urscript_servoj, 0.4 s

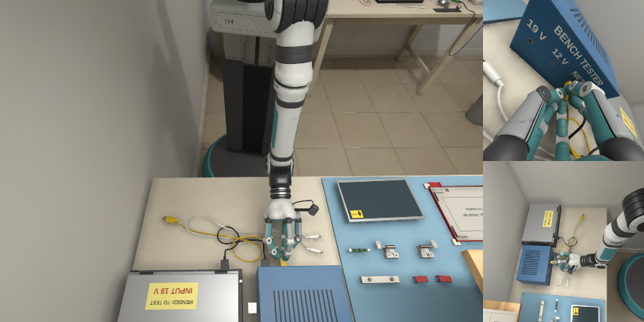R joints -21 82 91 10 -60 95, 701 214 847, 90 20 -38, 17 -98 -9, 8, tips 0 -7 146, 14 -4 146, 9 15 144, -9 6 142, -9 -4 151. Torso joints 860. Base. Camera 878 130 1525, -55 -11 -82, -20 98 0
servoj([-0.3740, 1.4244, 1.5904, 0.1693, -1.0545, 1.6498])
rq_move(242)
set_thumb([0.000, -0.007, 0.146])
set_index([0.014, -0.004, 0.146])
set_middle([0.009, 0.015, 0.144])
set_ring([-0.009, 0.006, 0.142])
set_little([-0.009, -0.004, 0.151])
set_torso([0.860])
set_base([0.000, 0.000, 0.0000])

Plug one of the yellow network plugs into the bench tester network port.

servoj([-0.3779, 1.4225, 1.5896, 0.1770, -1.0592, 1.6457])
rq_move(255)
set_thumb([0.000, 0.010, 0.134])
set_index([-0.011, 0.003, 0.128])
set_middle([-0.002, -0.003, 0.131])
set_ring([0.005, -0.007, 0.130])
set_little([0.026, 0.009, 0.126])
set_base([0.000, 0.000, -0.0004])
